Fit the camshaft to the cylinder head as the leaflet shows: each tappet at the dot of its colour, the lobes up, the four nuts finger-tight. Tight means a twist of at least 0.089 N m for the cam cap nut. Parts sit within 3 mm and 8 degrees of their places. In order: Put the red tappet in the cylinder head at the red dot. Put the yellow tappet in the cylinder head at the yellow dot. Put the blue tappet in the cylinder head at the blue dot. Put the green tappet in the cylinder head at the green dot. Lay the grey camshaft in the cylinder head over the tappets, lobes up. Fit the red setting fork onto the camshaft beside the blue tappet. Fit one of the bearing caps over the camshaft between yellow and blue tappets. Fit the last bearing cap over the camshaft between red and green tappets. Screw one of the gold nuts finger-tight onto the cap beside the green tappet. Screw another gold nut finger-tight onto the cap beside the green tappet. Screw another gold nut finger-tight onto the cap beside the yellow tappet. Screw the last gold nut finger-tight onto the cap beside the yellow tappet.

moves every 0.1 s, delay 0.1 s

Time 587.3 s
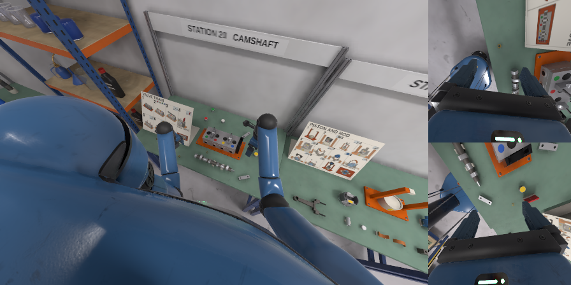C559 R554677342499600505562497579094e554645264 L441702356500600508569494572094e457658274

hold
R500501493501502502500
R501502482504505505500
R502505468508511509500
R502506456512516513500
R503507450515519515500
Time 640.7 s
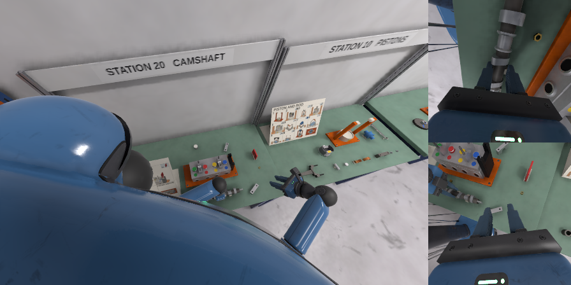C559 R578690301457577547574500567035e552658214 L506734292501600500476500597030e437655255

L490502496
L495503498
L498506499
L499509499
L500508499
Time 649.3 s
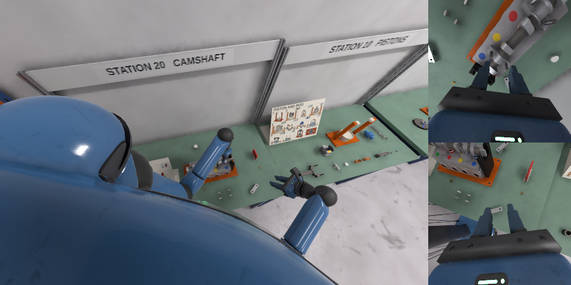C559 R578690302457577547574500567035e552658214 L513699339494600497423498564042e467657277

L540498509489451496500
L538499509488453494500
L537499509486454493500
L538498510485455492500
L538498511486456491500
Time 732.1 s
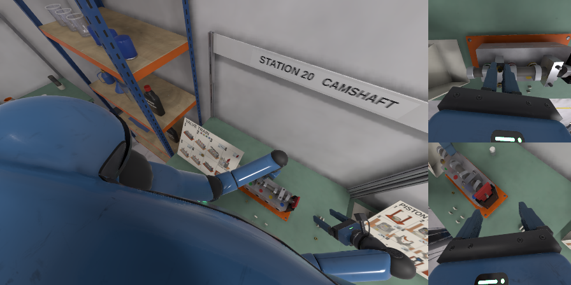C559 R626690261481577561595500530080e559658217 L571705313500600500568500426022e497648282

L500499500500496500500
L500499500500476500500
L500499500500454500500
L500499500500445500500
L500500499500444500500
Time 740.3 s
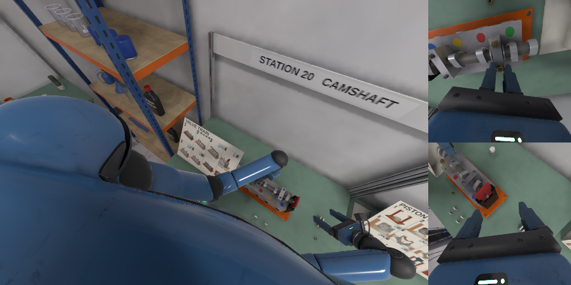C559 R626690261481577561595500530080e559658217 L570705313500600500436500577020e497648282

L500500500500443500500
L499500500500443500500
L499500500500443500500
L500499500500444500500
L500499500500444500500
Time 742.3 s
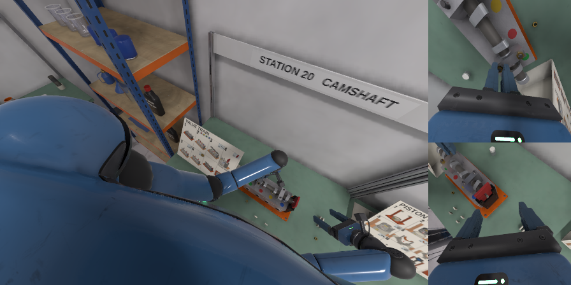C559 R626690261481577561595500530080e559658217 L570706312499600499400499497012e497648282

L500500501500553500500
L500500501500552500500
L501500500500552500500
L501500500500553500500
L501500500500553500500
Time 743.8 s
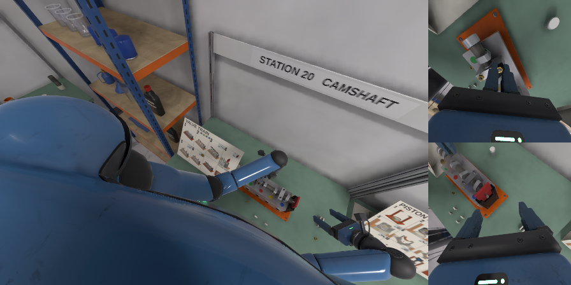C559 R626690261481577561595500530080e559658217 L570706313500600500599500514012e497648282

L500500499500552500500
L500500499500552499500
L500500499500549500510
L500500499500530500507
L500500500500511499500
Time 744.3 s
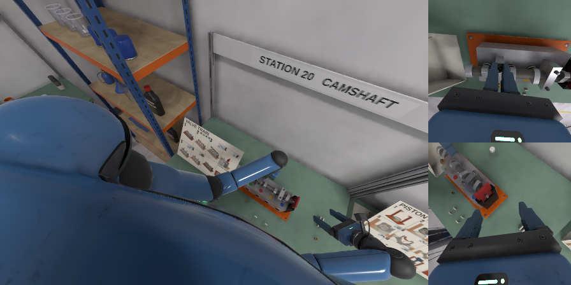C559 R626690261481577561595500530080e559658217 L570706312500600500570500429012e497648282

hold
hold
hold
L500499500500495500500
L500499500500475500500
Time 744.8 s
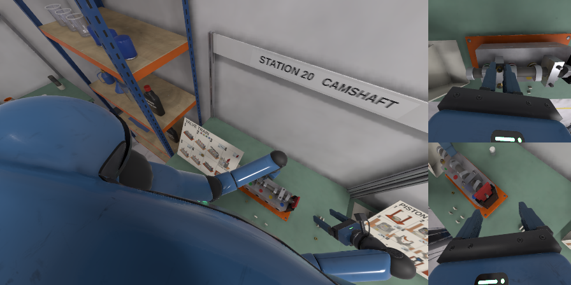C559 R626690261481577561595500530080e559658217 L570706313501600500568500427019e496648282

L500500500500454500500
L500500500500445500500
L500500500499444500500
L500500500499443500500
L500500500500443500500
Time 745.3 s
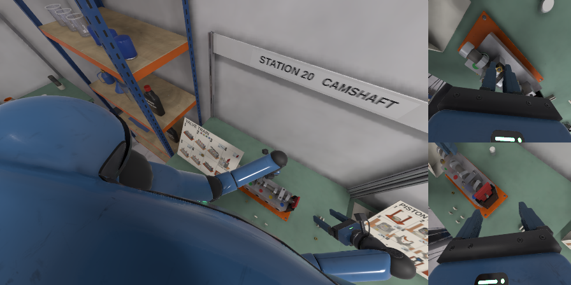C559 R626690261481577561595500530080e559658217 L570706313500600500600500507019e496648282

L500499500500443500500
L499499499500443500500
L499500500500443500500
L500500500500443500500
L500500500499443500500
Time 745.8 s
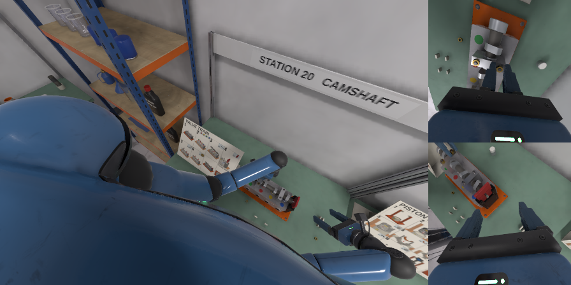C559 R626690261481577561595500530080e559658217 L570706313500600500539500592019e496648282

L500500500499443500500
L500500500500443500500
L500499500500443500500
L500499500500443500500
L500500500500443500500
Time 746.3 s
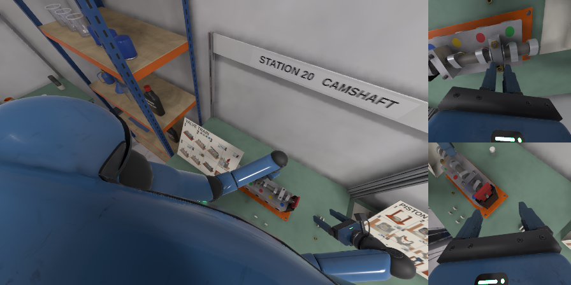C559 R626690261481577561595500530080e559658217 L570706313500600500437500577019e497648282

L499500499499443500500
L499500500499443500500
L500500500500443500500
L500499500500443500500
L500499500500443500500
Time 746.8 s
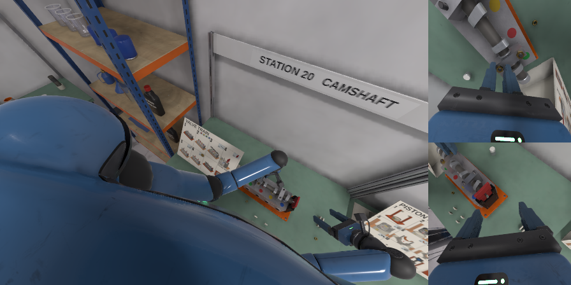C559 R626690261481577561595500530080e559658217 L570706312500600500402500479019e497648282

L500500500500443500500
L500500499500444500500
L500500499500447500500
L500500500500467500500
L500500500500489500500
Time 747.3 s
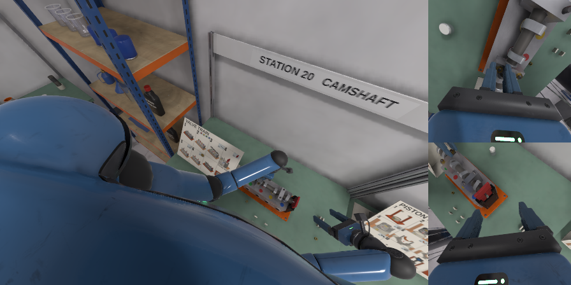C559 R626690261481577561595500530080e559658217 L570706312500600499466499406019e497648282

hold
hold
L500499500500500500481
hold
hold
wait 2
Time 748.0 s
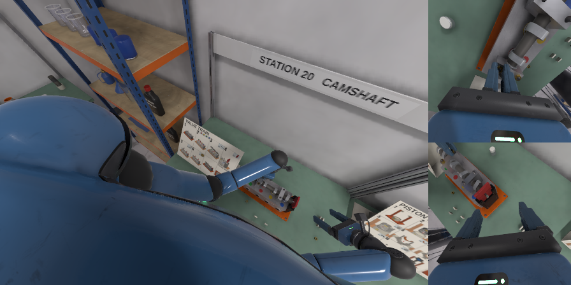C559 R626690261481577561595500530080e559658217 L571706312500600499470499405012e497648282

hold
L499500500500512500500
L499500500500534500500
L500500500500548500500
L500500500500552500500
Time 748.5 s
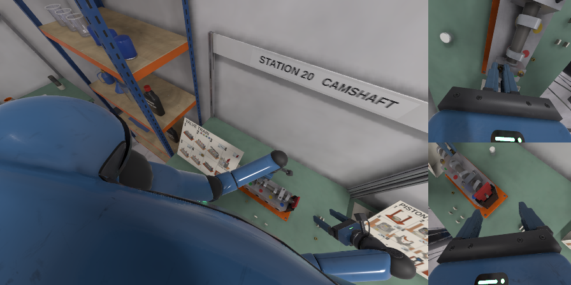C559 R626690261481577561595500530080e559658217 L570706312500600499440499420012e497648282

L500500500500552500500
L500500501500552500500
L500500501500553500500
L500500501500553500500
L500500501500552500500
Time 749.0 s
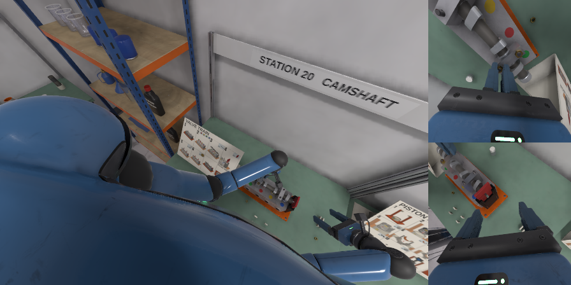C559 R626690261481577561595500530080e559658217 L570706312500600500400500508012e497648282

L500500501500552500500
L501500501500553500500
L501500501500553499500
L501500501500552499500
L501500500500552500500
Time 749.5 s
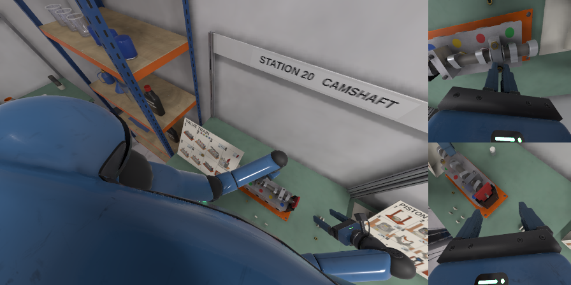C559 R626690261481577561595500530080e559658217 L570706313500600500453500588012e497648282

L501500500501553500500
L501500500500553499500
L501500500500553499500
L501500500500552500500
L501500500500552500500
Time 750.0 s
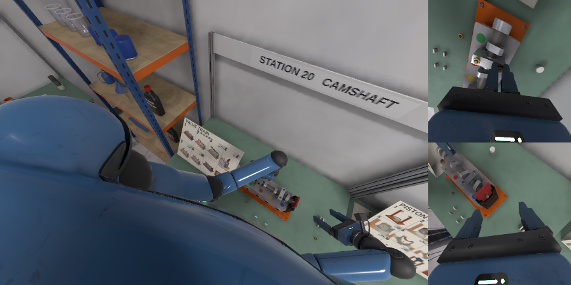C559 R626690261481577561595500530080e559658217 L570706313500600500550500587012e497648282

L501500500500553500500
L501500499500553500500
L501500499500553499500
L501500499500552499500
L501500499500552500500
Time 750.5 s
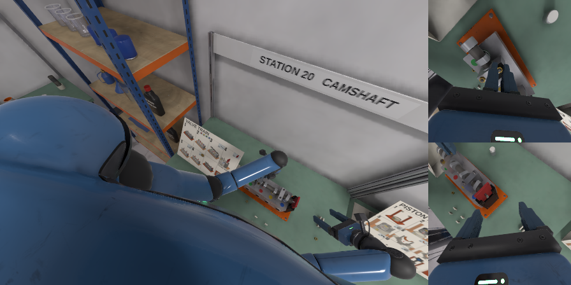C559 R626690261481577561595500530080e559658217 L570706312500600500600500504012e497648282

L500500499500553500500
L500500499500553500500
L500500499500540500510
L500500499500519500508
hold
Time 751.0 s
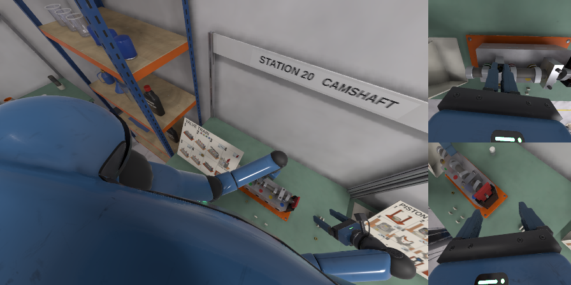C559 R626690261481577561595500530080e559658217 L570706313500600500568500427012e497648282

hold
hold
hold
L500500500500487500500
L500500501500464499500
